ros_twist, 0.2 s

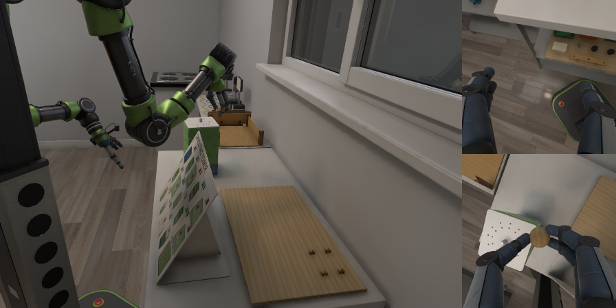R 548 -253 1182, 30 -3 -95, -31 -95 -7, 21, tips 0 -20 145, 12 18 146, -12 19 147. L 360 131 947, 51 -19 -84, -60 -77 -19, 126, tips 0 75 145, 12 -74 147, -12 -74 147. Base. Camera -433 -860 1513, 80 44 -41, 50 -86 5

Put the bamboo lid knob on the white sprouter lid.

right_twist: {linear: {x: 0.023, y: 0.213, z: -0.009}, angular: {x: -0.12, y: 0.21, z: 0.30}}
right_gripper: {position: 0.007}
right_thumb: {thumb_x: 0.000, thumb_y: 0.000, thumb_z: 0.000}
right_index: {index_x: 0.000, index_y: 0.000, index_z: 0.000}
right_middle: {middle_x: 0.000, middle_y: 0.000, middle_z: -0.005}
left_twist: {linear: {x: 0.000, y: 0.002, z: 0.000}, angular: {x: 0.00, y: 0.00, z: 0.00}}
left_gripper: {position: 0.126}
left_thumb: {thumb_x: 0.000, thumb_y: 0.000, thumb_z: 0.000}
left_index: {index_x: 0.000, index_y: 0.000, index_z: 0.000}
left_middle: {middle_x: 0.000, middle_y: 0.000, middle_z: 0.000}
cmd_vel: {linear: {x: 0.000, y: 0.000}, angular: {z: 0.00}}
